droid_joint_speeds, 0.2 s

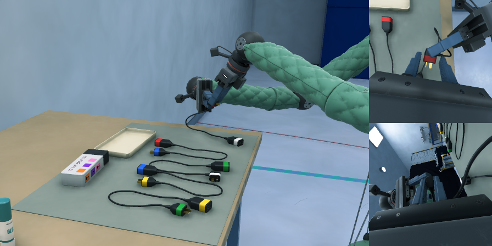R joints 48 -15 -43 58 -71 74 13, 733 453 118, -49 87 0, 0 0 -100, 17. L joints 24 67 -19 121 -119 78 25, 712 460 130, 50 -10 -86, -20 -98 0, 42. Torso joints 682. Camera 370 1745 458, 31 -90 -29, -94 -34 2

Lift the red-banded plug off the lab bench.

[0.00, 0.00, 0.00, 0.01, 0.00, 0.00, 0.01, 1.00, -0.17, 0.31, 0.24, 0.10, 0.29, -0.09, -0.01, 0.59, 0.000]
